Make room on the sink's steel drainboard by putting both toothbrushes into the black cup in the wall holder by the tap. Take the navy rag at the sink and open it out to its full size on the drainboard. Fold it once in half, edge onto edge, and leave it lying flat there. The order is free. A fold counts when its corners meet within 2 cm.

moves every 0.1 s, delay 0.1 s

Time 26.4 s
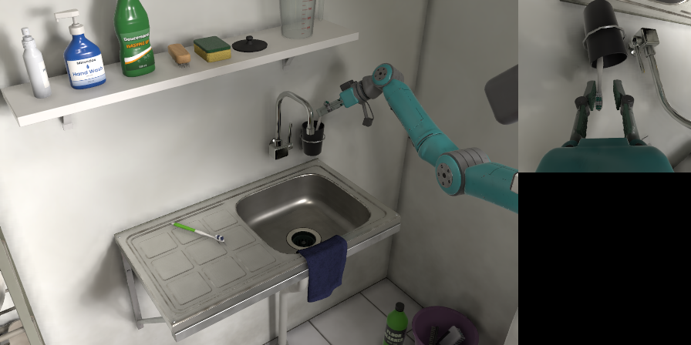C532 R548679623427559535445481419029

hold
hold
hold
hold
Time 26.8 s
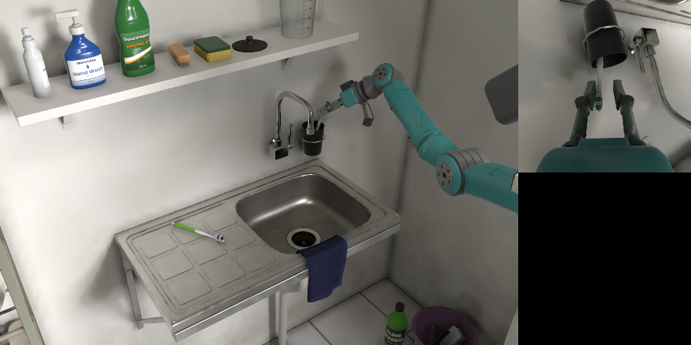C532 R548679623427559535445481419029

hold
R505496498
R509492496
R516487492
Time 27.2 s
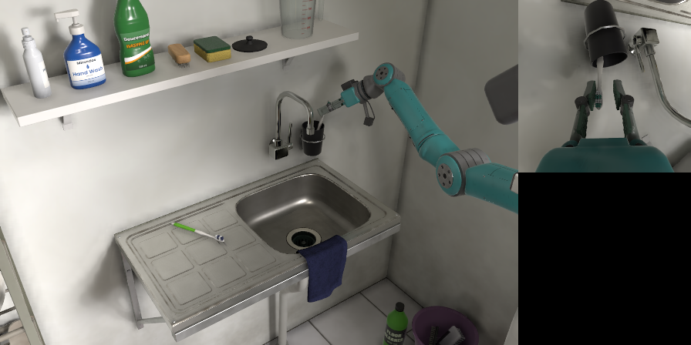C532 R550678623427559535445481419029

R521482487501500500500
R524480480502498499500
R524482472504496497500
R522488462507494495500
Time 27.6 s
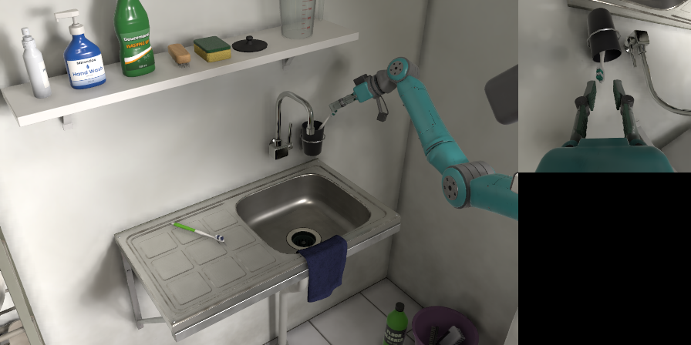C532 R559671616427559536446484417029

R517494452510492493500
R513498444512489491500
R510501439514487490500
R507504438514486490500
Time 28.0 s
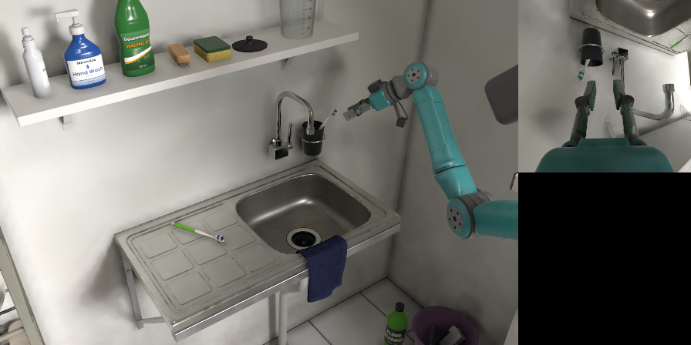C532 R566669595430561537456504410029

R502506440514485489500
R492509445516482488500
R481514450518479487500
R469518457520475485500
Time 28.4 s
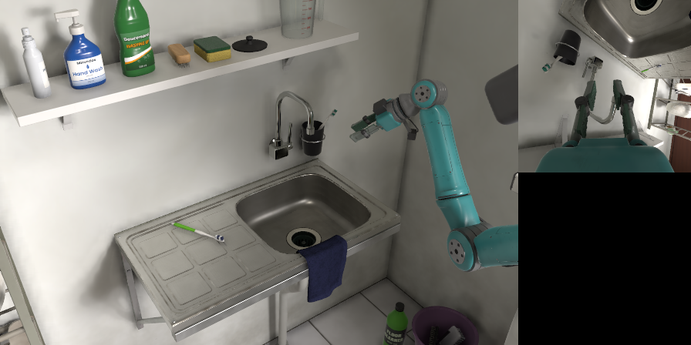C532 R564673570432564535481531407029

R460521461522473485500
R455523463523472485500
R454524465522471485500
R453523467522471485500
